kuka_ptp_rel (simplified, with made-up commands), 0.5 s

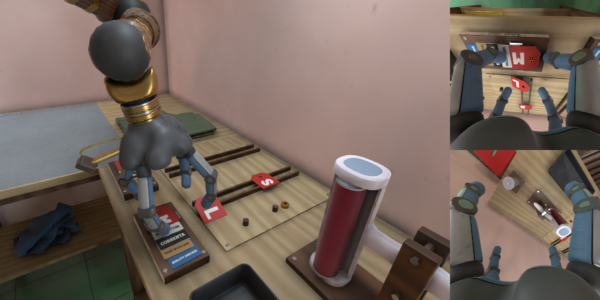R joints 67 90 -81 104 92 -98 -53, 645 -424 317, 0 0 -100, 0 100 0, 195, tips 0 -110 179, 109 0 179, 0 109 179, -109 0 179. L joints 31 71 -115 134 46 -87 69, 423 -1 44, 21 -7 -98, -75 63 -20, 104, tips 0 63 179, 64 0 179, 0 -61 179, -61 0 179. Torso joints 360. Camera 304 -397 365, 44 77 -45, 87 -48 3

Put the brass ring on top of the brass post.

L: PTP_REL {A1 0.01, A2 0.85, A3 2.26, A4 1.38, A5 2.12, A6 -1.49, A7 0.00}
L: GRIP(104.0)
L: SET_thumb({thumb_x 0.0, thumb_y -2.8, thumb_z -0.2})
L: SET_index({index_x -4.2, index_y -0.6, index_z -0.5})
